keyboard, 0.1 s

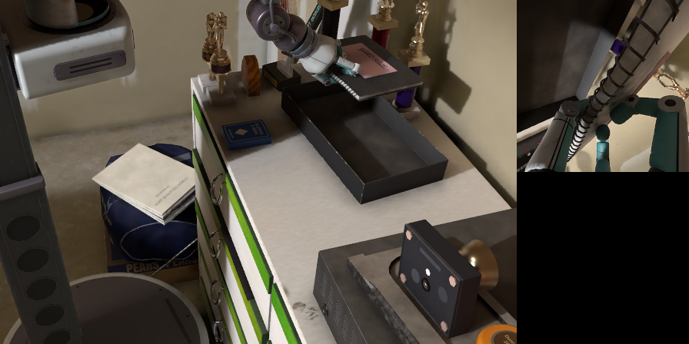R 200 645 1056, 73 64 23, 61 -77 19, 9, tips 0 1 116, 14 8 90, -14 8 89. Camera 801, 2 65 76, 100 -3 0

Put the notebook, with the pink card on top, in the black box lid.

> f7 z9
